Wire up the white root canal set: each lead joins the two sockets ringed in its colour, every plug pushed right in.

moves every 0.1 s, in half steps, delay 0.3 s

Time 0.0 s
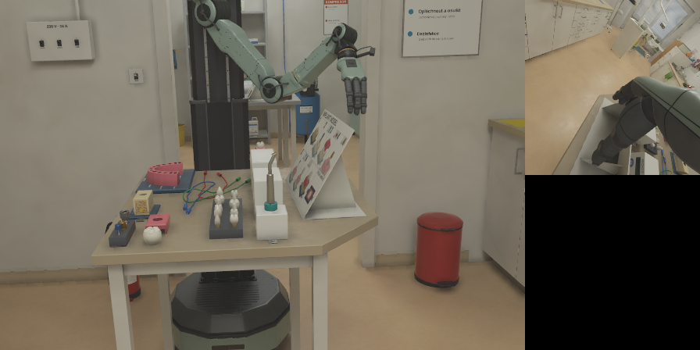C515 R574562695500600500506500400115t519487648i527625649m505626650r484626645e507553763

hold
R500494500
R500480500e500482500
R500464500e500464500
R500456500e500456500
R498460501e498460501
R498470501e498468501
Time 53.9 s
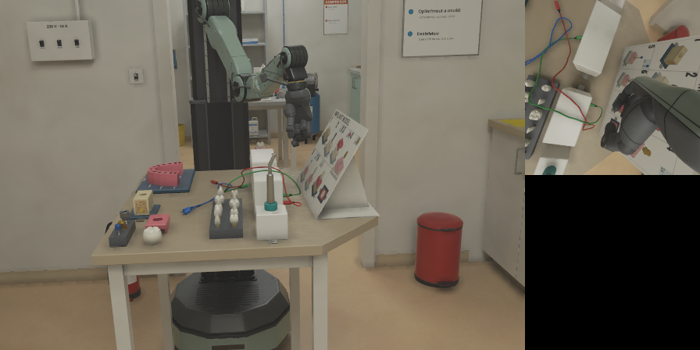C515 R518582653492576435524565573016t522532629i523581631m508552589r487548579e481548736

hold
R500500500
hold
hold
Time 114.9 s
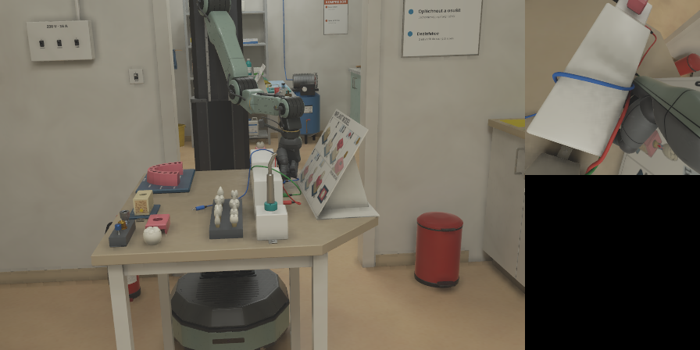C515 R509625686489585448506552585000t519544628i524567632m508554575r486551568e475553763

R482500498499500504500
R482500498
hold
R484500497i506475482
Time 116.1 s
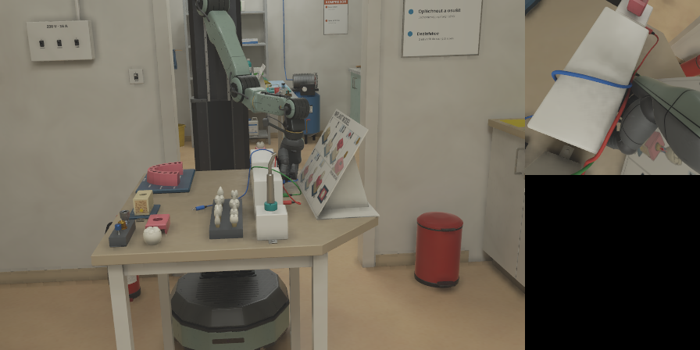C515 R509625686483584448501553585013t522533629i523579630m508552588r486550577e478551761

R528458497497510499500i500501500
R534446488497518497500i500499500
R533428474498530494500i500497500
R529410462499542490500i500496500
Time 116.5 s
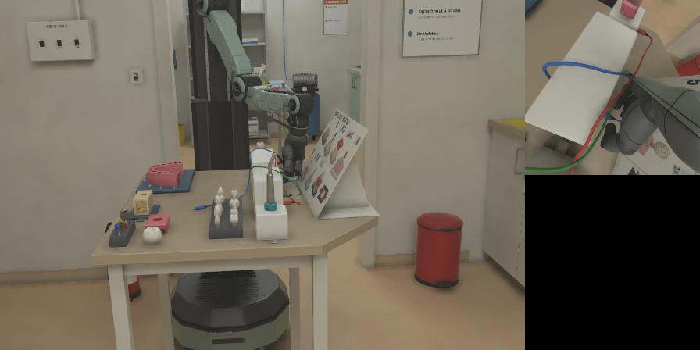C515 R513620687482583448502553585019t522531629i522586630m508553590r486548579e480551761

R506400458500554477500i500496500
R479400463501562466500
R457410473498568463500i500499500
R443424482498572463500
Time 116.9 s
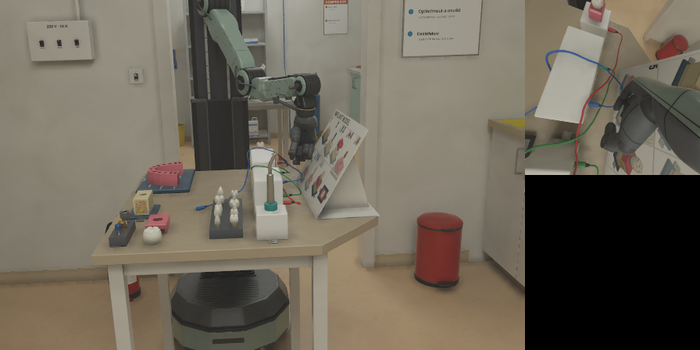C515 R520603681475584452528554580017t522531628i523583630m508553590r486549580e484544755

R439436489496572463500
R439444494495574466500
R437452496493574468500
R432458498492576471500
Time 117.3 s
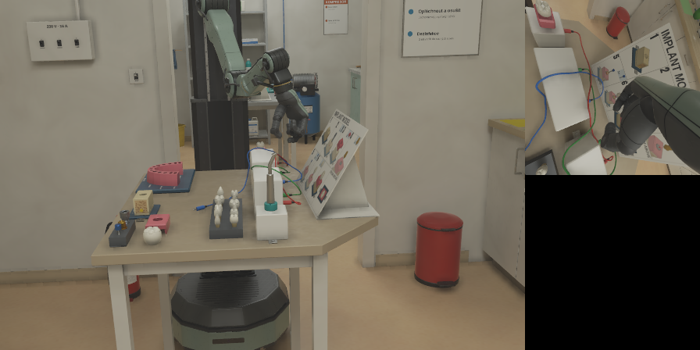C515 R510584676477590464577539550016t522531628i523581630m508553590r486549579e473546751

R428462500493576473500
R426464500491576474500
R424468501489578474500
R422472501490578476500
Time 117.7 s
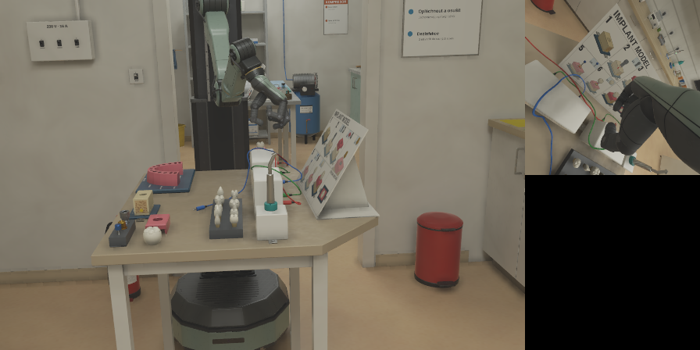C515 R496573675481594471598519496017t522531628i523581630m508553590r486549579e460555759

R419474505488576479500
R415478506488578479500
R412482507488578479500
R407484507486578479500
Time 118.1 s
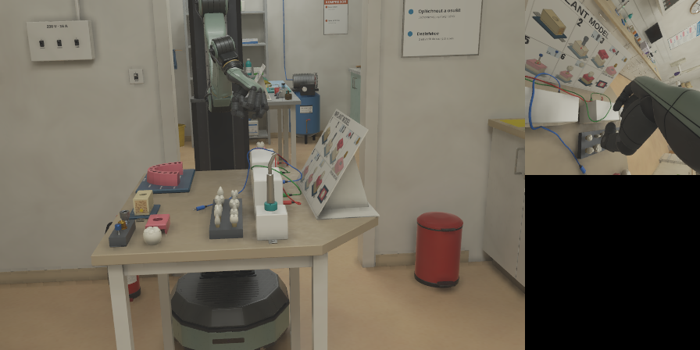C515 R480566676484595475581498441017t522531628i523581630m508553590r486549579e452562770

R403484506487578481500
R397486508487578481500
R389488511487578481500
R383490511489578481500
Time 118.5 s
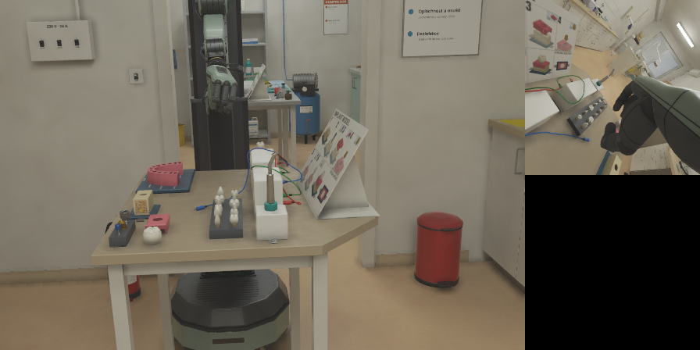C515 R460562678486596475532481407017t522531628i523581630m508553590r486549579e448567783

R379492510491578480500
R377492511490576478500
R379494510488574477500
R379496510488574477500
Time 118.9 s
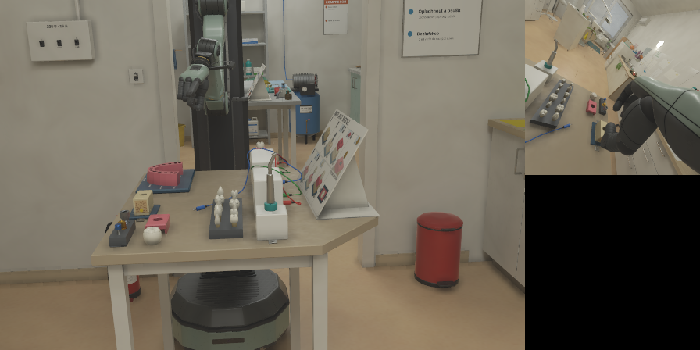C515 R436559680488596475471473408017t522531628i523581630m508553590r486549579e446568788

R379498510487574475500
R379498512485572474500
R389500511483566476500
R403500508483558481500
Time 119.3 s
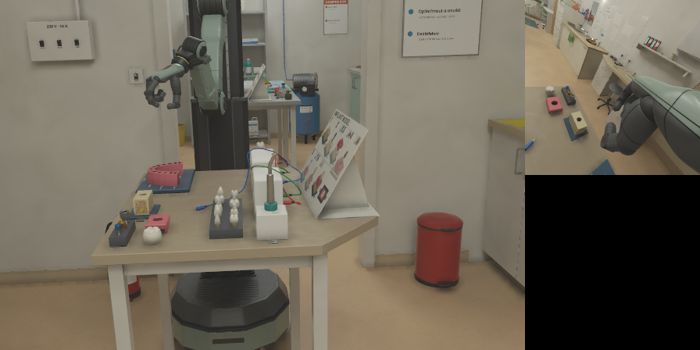C515 R409557682493596471422477442017t522531628i523581630m508553590r486549580e443567785

R422500508485548486500
R441502508486538490500
R460502506490526495500
R475500502495514498500
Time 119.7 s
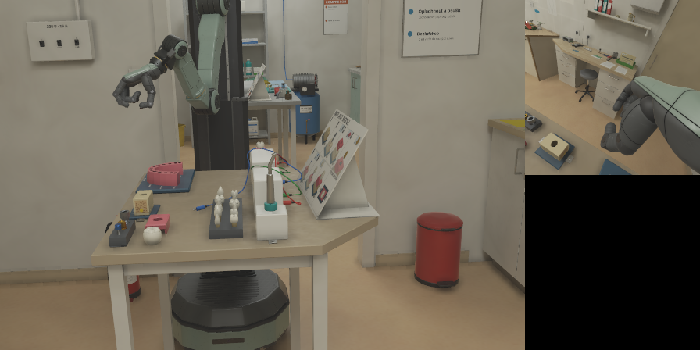C515 R387557684495592461402489487017t522531628i523581630m508553590r486549580e437565778

R490500501497506499500
R498500501500502500500
hold
R500500500
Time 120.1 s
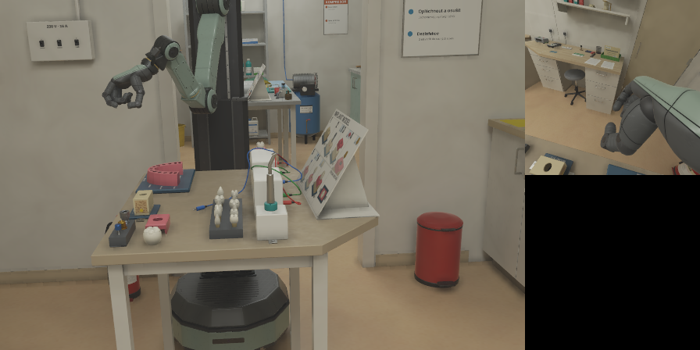C515 R379557684492590456400493504017t522531628i523581630m508553590r486549580e434564776

hold
B500500502
B499500506
B499500511
B499500516
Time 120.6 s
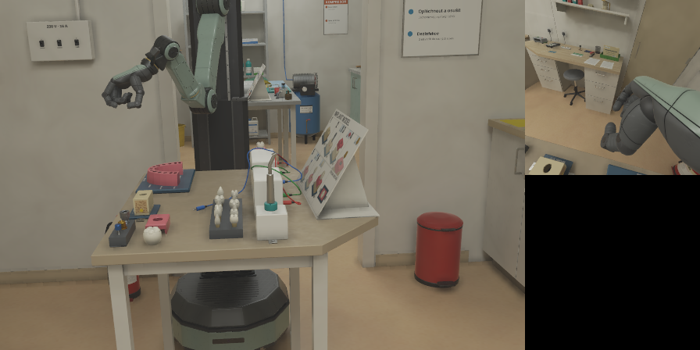C515 R379557684492590456400493505017t522531628i523581630m508553590r486549580e434564776

B498500520
R502500499 B497500524
B497500528
B498500533
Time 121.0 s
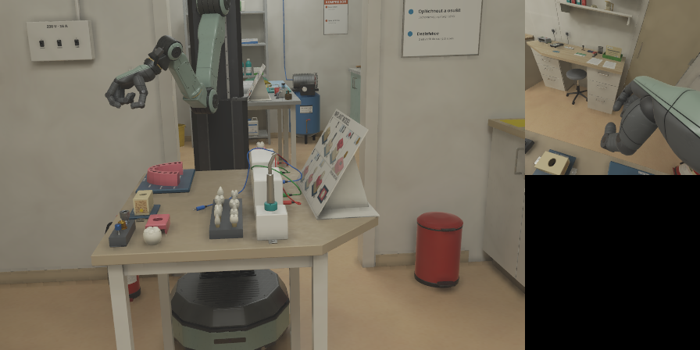C515 R383557683493590456400493501017t522531628i523581630m508553590r486549580e436564776

R502500499 B497500537
B496500540
B496500543
B496500546
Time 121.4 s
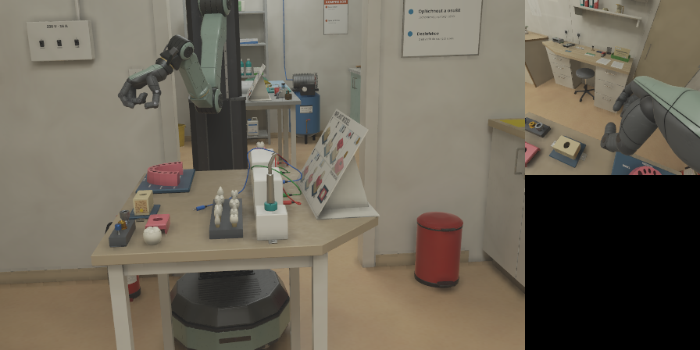C515 R396557679497590456400493493017t522531628i523581630m508553590r486549580e441564776

B496500550
B495500553
B495500556
B495500558
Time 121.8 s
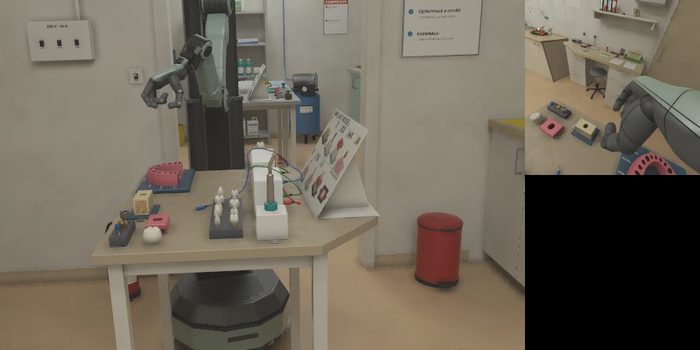C515 R417557676503590456402493480017t522531628i523581630m508553590r486549580e448564778

R501498502 B495500561
B494500563
B494500565
R500500500 B494500566
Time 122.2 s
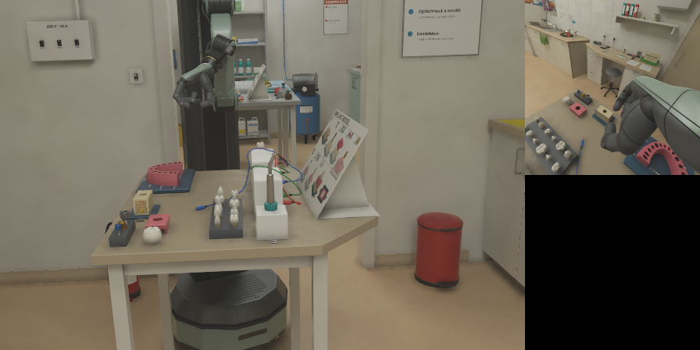C515 R444557676510590457407493463017t522531628i523581630m508553590r486549580e457564782

B494500567
B494500568
B494500570
R501500502 B493500570
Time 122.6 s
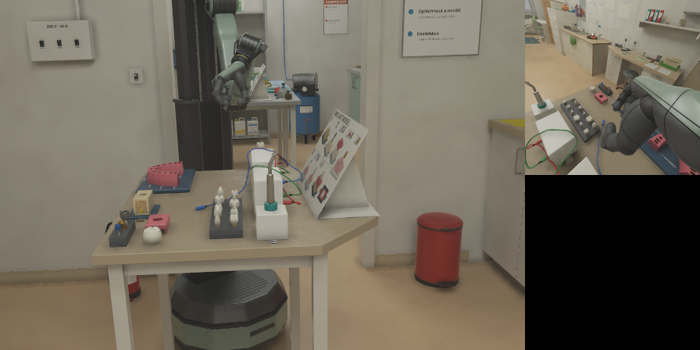C515 R475557681519590460416493445017t522531628i523581630m508553590r486549580e466564788

B493500570
B494500570
B494499570
B494499569
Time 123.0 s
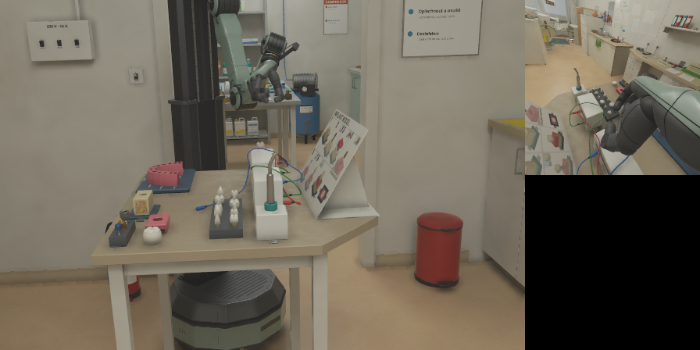C515 R503557692526590464428493431017t522531628i523581630m508553590r486549580e475564796

B494499568
B494500566
B494500565
B494500563
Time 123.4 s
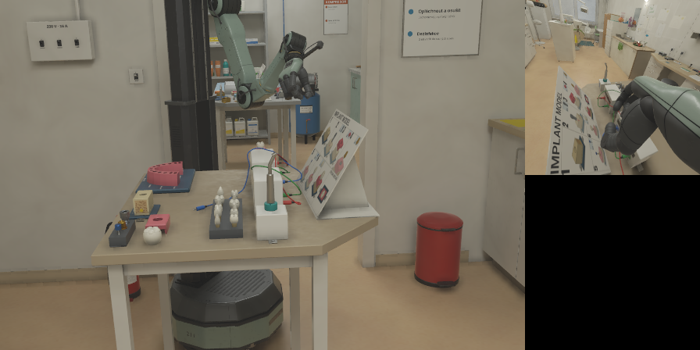C515 R534557714534590471447493415017t522531628i523581630m508553590r486549580e481564806

B494500561
B494500559
R499500498 B495500557
B495500553
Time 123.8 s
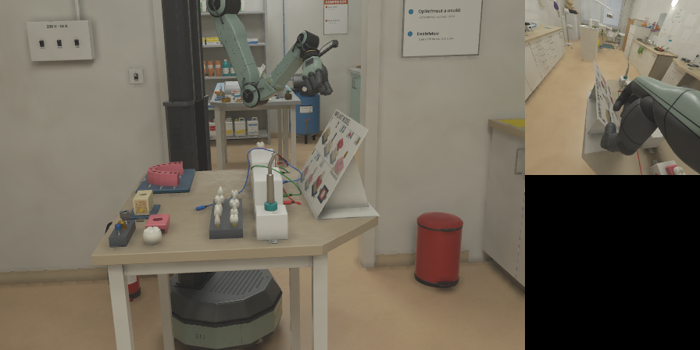C515 R556557737539590479465493407017t522531628i523581630m508553590r486549580e485564817

B496500550
B496500547
B496500544
B496500540
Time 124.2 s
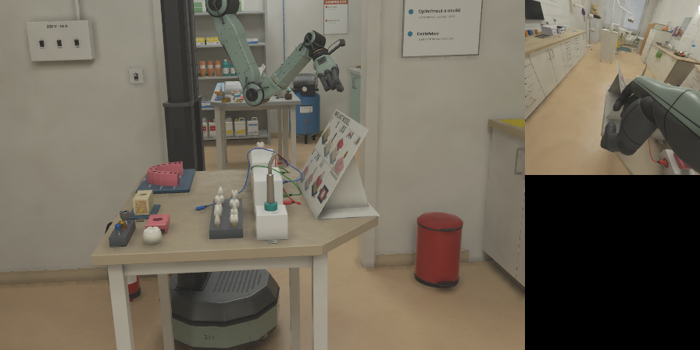C515 R570557760542590486482493402017t522531628i523581630m508553590r486549580e487564827

B496500537
B497500533
R499500498 B498500528
B498500524
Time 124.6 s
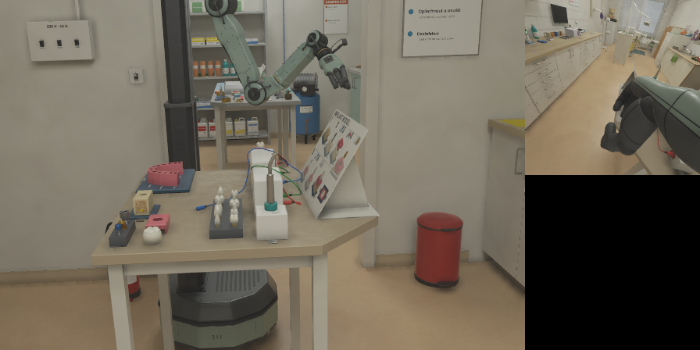C515 R579557780544590492496493400017t522531628i523581630m508553590r486549580e487564834

B498500520
B498500516
R497498499 B499500511
B499500507
